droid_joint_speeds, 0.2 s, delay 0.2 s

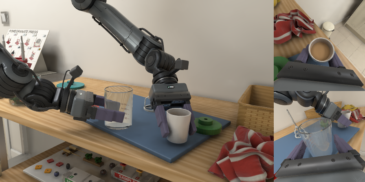R joints -11 -6 -28 47 -24 28 152, 277 131 56, 60 76 -23, 78 -62 -1, 94. L joints -4 -6 16 66 -35 -23 152, 466 150 48, 61 -43 -66, -58 -81 0, 58. Torso joints 727. Base. Camera 724 -308 275, -63 74 -25, 75 66 3

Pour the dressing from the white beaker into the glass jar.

[-0.42, 0.24, 0.12, 0.66, -0.12, -0.17, 0.05, 0.00, -0.41, 0.06, 0.03, 0.90, -0.56, -0.46, 0.27, 0.50, 0.000, 0.000, 0.000, 0.00]
